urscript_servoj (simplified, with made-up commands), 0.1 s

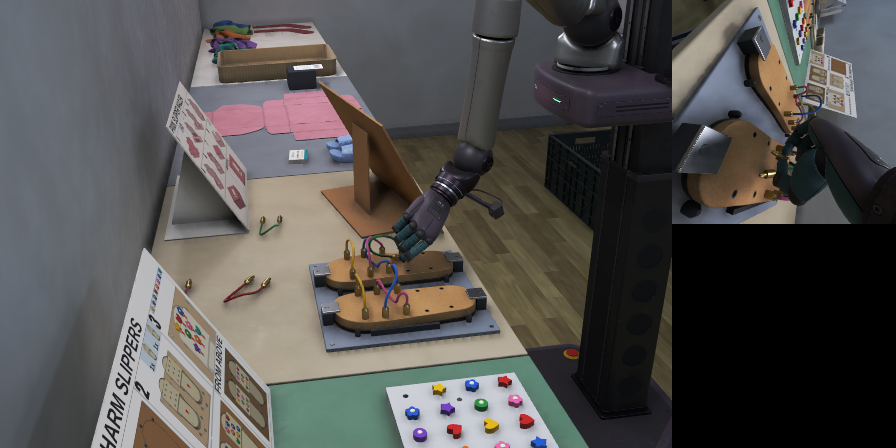R joints -38 69 -7 109 2 -50 -48, 515 240 57, 63 -23 -74, 34 94 0, 1, tips 18 35 107, 19 57 107, 6 45 62, -10 43 56, -22 42 51. Torso joints 827. Base. Camera 758 1440 689, -9 -90 -42, -99 12 -4
servoj([-0.6583, 1.2007, -0.1251, 1.8956, 0.0349, -0.8797, -0.8395])
rq_move(253)
set_thumb([0.018, 0.035, 0.107])
set_index([0.019, 0.057, 0.107])
set_middle([0.006, 0.045, 0.062])
set_ring([-0.010, 0.043, 0.056])
set_little([-0.022, 0.042, 0.051])
set_torso([0.827])
set_base([0.000, 0.000, 0.0000])

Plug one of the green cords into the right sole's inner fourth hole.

servoj([-0.6576, 1.2004, -0.1250, 1.8959, 0.0340, -0.8801, -0.8389])
rq_move(255)
set_thumb([0.019, 0.043, 0.103])
set_index([0.021, 0.050, 0.104])
set_middle([0.006, 0.045, 0.063])
set_ring([-0.011, 0.043, 0.055])
set_little([-0.021, 0.041, 0.052])
